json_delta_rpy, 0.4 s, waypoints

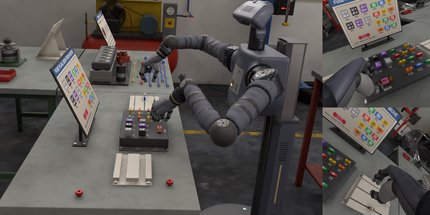R 480 -320 983, 0 0 -100, 100 -7 0, 23, tips 14 28 124, 24 66 125, 6 65 125, -10 40 66, -22 39 60. L 459 54 915, -4 -38 -92, -100 7 2, 19, tips 16 -23 124, 16 -71 125, 7 -43 72, -10 -40 63, -21 -39 57. Base. Camera 657 1616 1554, -12 -93 -35, -99 11 5

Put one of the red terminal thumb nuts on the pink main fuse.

{"right": {"position": {"x": -0.2, "y": 0.5, "z": 0.2}, "grip": 0.23, "thumb": {"thumb_x": 0.1, "thumb_y": 0.0, "thumb_z": 0.0}, "index": {"index_x": 0.0, "index_y": 0.1, "index_z": 0.0}, "middle": {"middle_x": 0.0, "middle_y": 0.1, "middle_z": 0.0}, "ring": {"ring_x": 0.0, "ring_y": 0.0, "ring_z": 0.1}, "little": {"little_x": 0.0, "little_y": -0.2, "little_z": -0.8}}, "left": {"position": {"x": -0.2, "y": 25.0, "z": 9.7}, "rotation": {"roll": 0.0, "pitch": 0.1, "yaw": -0.1}, "grip": 0.21, "thumb": {"thumb_x": -1.0, "thumb_y": 0.1, "thumb_z": 1.0}, "index": {"index_x": -0.8, "index_y": -0.7, "index_z": 0.7}, "middle": {"middle_x": 0.0, "middle_y": -0.9, "middle_z": 2.7}, "ring": {"ring_x": 0.0, "ring_y": 0.0, "ring_z": 2.0}, "little": {"little_x": -0.3, "little_y": -0.7, "little_z": 1.2}}, "base": {"forward": -0.2, "left": 0.0, "turn_left": 0.0}}
